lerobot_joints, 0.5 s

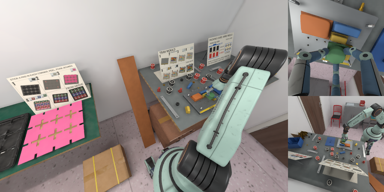R joints 63 46 78 8 54 37, 257 -534 908, -1 1 -100, -25 -97 0, 44, tips 0 -29 146, 26 15 146, -27 15 146. Torso joints 278. Base. Head -25 52. Camera 41 178 1521, 56 -26 -79, -42 -91 0
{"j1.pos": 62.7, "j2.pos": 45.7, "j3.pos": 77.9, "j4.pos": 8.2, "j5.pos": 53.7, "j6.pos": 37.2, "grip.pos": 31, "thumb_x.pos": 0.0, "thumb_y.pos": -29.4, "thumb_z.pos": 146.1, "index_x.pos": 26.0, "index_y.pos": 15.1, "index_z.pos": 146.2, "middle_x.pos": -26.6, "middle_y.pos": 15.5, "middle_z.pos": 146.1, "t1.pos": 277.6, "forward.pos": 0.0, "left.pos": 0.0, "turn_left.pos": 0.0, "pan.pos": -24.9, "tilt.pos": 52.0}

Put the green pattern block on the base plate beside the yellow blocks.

{"j1.pos": 63.1, "j2.pos": 45.3, "j3.pos": 80.1, "j4.pos": 9.2, "j5.pos": 51.3, "j6.pos": 36.4, "grip.pos": 21, "thumb_x.pos": 0.0, "thumb_y.pos": -19.6, "thumb_z.pos": 142.8, "index_x.pos": 13.3, "index_y.pos": 7.4, "index_z.pos": 141.3, "middle_x.pos": -14.6, "middle_y.pos": 8.9, "middle_z.pos": 141.7, "t1.pos": 277.6, "forward.pos": -0.1, "left.pos": -0.1, "turn_left.pos": 0.0, "pan.pos": -25.0, "tilt.pos": 51.9}
